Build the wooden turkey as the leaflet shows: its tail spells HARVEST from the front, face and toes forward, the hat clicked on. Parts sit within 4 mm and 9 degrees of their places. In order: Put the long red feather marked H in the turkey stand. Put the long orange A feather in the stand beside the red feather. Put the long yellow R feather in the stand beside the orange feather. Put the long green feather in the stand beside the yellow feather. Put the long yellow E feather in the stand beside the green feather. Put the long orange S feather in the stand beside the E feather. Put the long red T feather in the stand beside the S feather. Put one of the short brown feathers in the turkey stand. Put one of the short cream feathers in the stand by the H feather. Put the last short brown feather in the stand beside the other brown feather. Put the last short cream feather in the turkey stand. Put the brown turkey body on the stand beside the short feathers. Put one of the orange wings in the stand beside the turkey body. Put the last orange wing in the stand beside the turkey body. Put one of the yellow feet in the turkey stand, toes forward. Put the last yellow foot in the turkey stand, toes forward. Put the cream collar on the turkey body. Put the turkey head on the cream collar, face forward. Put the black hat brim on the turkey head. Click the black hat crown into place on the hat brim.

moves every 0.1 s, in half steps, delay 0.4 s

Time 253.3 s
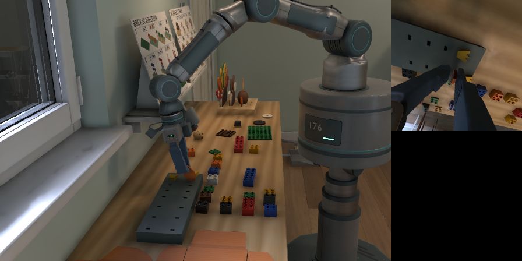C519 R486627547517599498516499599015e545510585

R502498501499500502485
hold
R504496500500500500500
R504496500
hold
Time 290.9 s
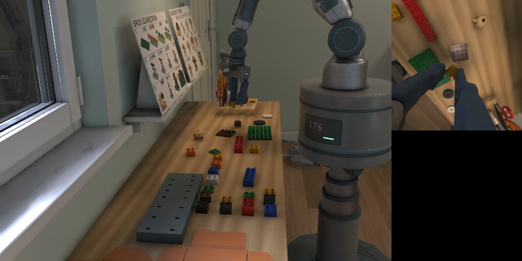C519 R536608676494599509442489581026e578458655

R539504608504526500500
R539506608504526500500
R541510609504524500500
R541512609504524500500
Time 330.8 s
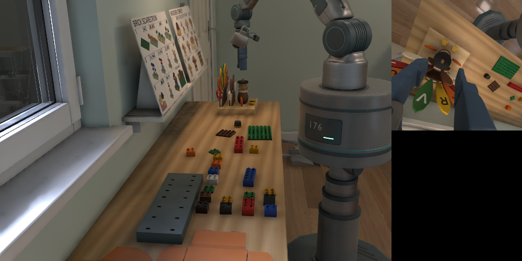C519 R552588746502599489505489401060e592468688

R483548405500492500500
R482552407500492500500
R484556408499492502500
R485558409499492502500
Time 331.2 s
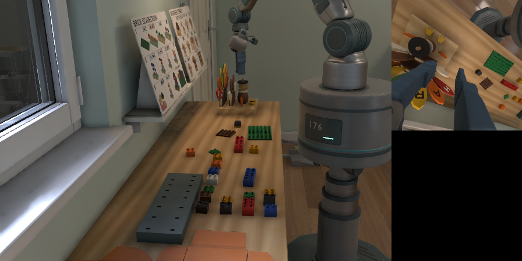C519 R548594728502599489509488401044e590464681

R488560413499492502500
R486562419499492502500
R488564424499492502500
R490562435499492502500
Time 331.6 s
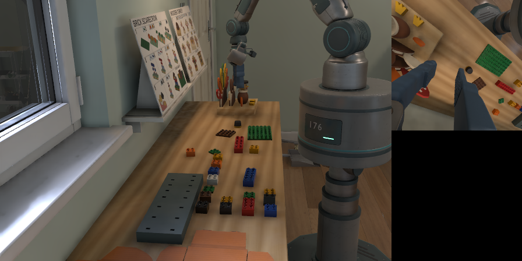C519 R544606708503599489515489402044e583465676

R495556447499494502500
R498546466499496502500
R499538478
R501528487
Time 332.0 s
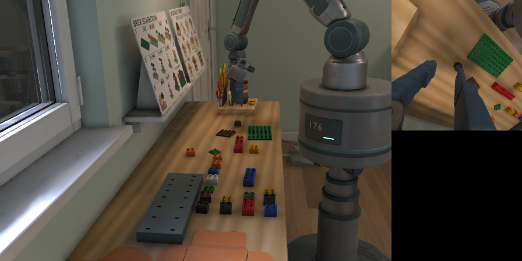C519 R541620693503599489520488403044e573470674

R502518492
hold
R502500501
hold
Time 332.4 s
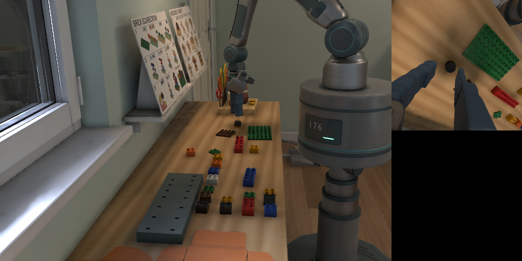C519 R540629687503599489522488403044e567476674

hold
R503498499
hold
hold
R504498500
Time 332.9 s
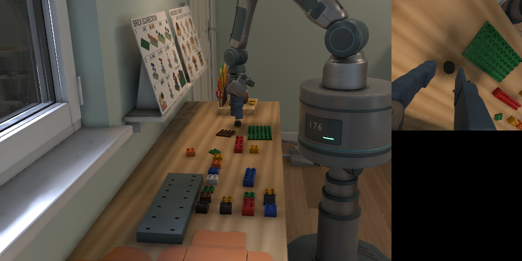C519 R540630687503599488522488403044e566477675

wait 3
R503504499
R503510499
R502522497
R502530497
R503532499
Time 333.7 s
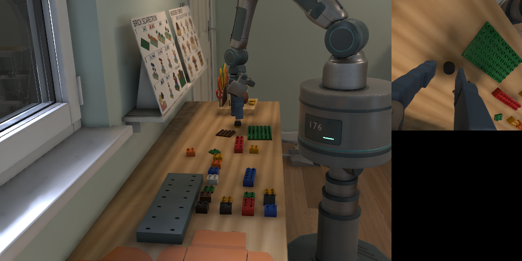C519 R541630687503599488522488403044e566477675

R502528504
R502518504
R501510503
R501502503
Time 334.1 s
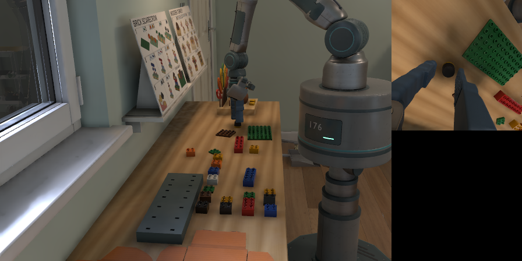C519 R541635686503599488522488403044e563482677

hold
hold
hold
R503498499500500500476
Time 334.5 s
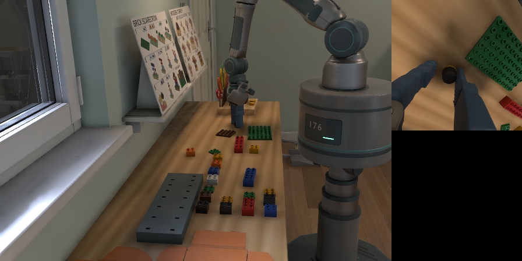C519 R541639687503599488522488403044e562484679

hold
hold
hold
hold
hold
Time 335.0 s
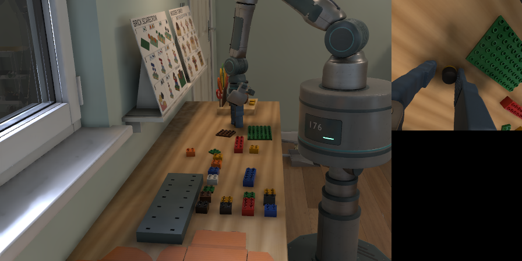C519 R541639687503599488522488403036e562484679

R503488499
R502476501
R502454504
R504436509500498500500
R508418521500496500500
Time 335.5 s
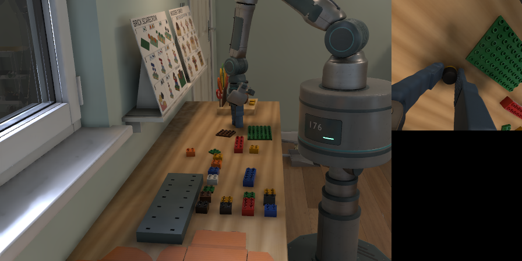C519 R541639687503599488522488403029e562484678

R510408537500496500500
R514408558498496499500
R516416573498496499500
R519426584501496498500
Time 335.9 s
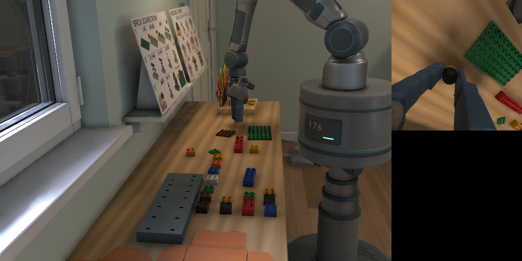C519 R541629689503599489523488403029e569475675

R520434590501496498500
R521442595501496498500
R523448601501496498500
R523454603501496498500
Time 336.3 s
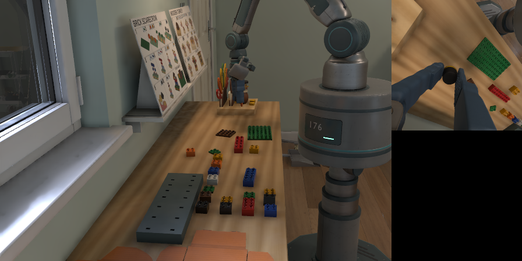C519 R544611701503599488526488404029e581466676

R523458603500496500500
R523464601
R522470598503498499500
R519484591503498499500
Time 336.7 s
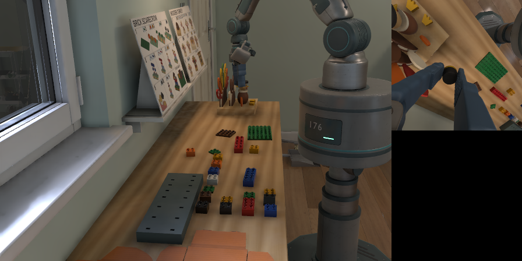C519 R548599722504599488528488405029e588465681

R517498579
R514514558
R509522536
R504524517
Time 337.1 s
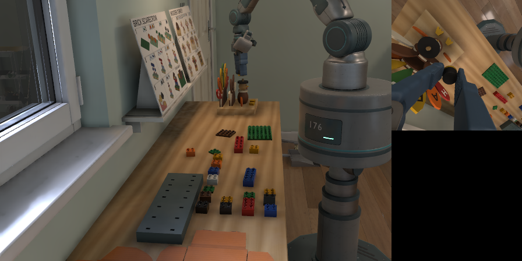C519 R552593743504599488530488405029e591470690

R501518506
hold
R501500498
hold
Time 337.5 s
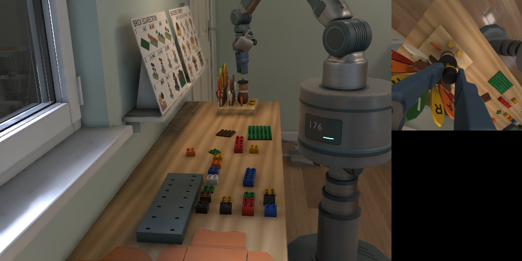C519 R554596754504599488530488406029e591475696

hold
hold
hold
R499496497
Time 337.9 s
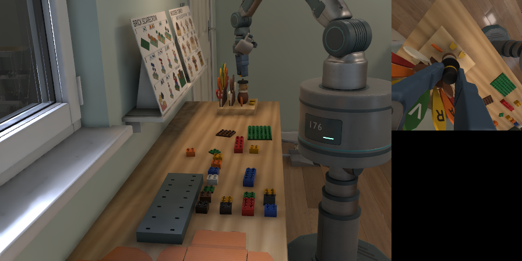C519 R554598754504599489530488405029e590476697

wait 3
R499504497
R500510496
R502514497
R501514498
R501514498
R501512498
R499514497
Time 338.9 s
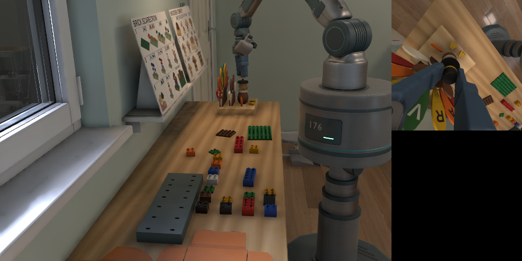C519 R554600754504599489530488405029e590477697

R499514497
R499512497
R499510497
R499510497500498500500
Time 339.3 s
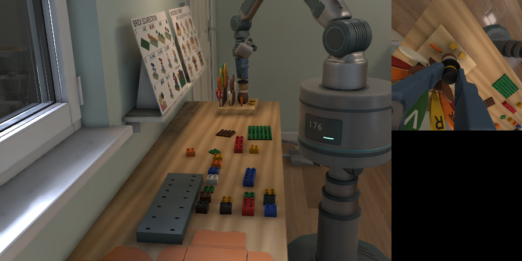C519 R554603754505599489530488405029e589478698

hold
hold
R499502497
R499496497
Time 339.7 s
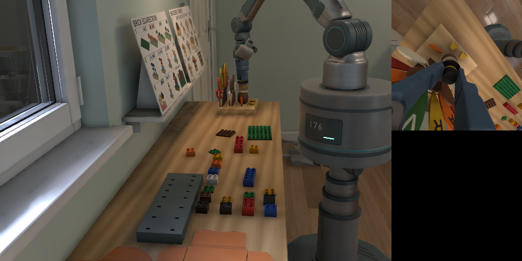C519 R554604754504599489530489405029e589479699

R499494497
hold
hold
R499494497500500500510
R499494497500500500509
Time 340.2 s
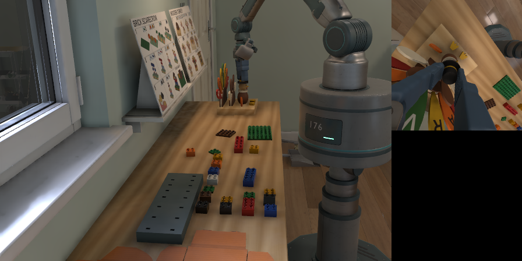C519 R554604754504599490531489406029e589478698

hold
hold
hold
hold
hold
